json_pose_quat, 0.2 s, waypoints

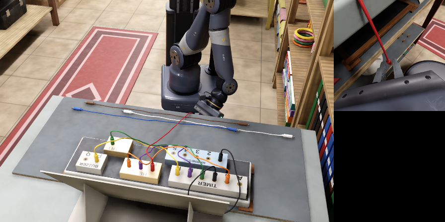R 377 31 4, 40 -54 -74, -73 -67 9, 21. Base. Camera 1468 -109 1022, -77 2 -64, 2 100 1
{"arm": {"position": [0.377, 0.031, 0.004], "rotation": [0.182, 0.861, -0.360, 0.310], "gripper": 0.021}, "base": [0.000, 0.000, 0.000]}

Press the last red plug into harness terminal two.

{"arm": {"position": [0.377, 0.030, 0.004], "rotation": [0.182, 0.861, -0.360, 0.311], "gripper": 0.000}, "base": [0.000, 0.000, -0.001]}
